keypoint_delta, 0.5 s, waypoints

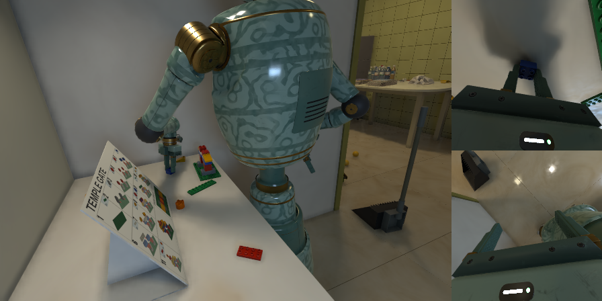R 381 508 1021, 45 89 -5, -18 3 -98, 110. L -303 459 979, -11 98 -16, 82 0 -57, 30. Base. Camera 1240, -3 37 93, 100 8 0

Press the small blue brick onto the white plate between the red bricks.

R500500500 L511454520496500507508500490 B500500500
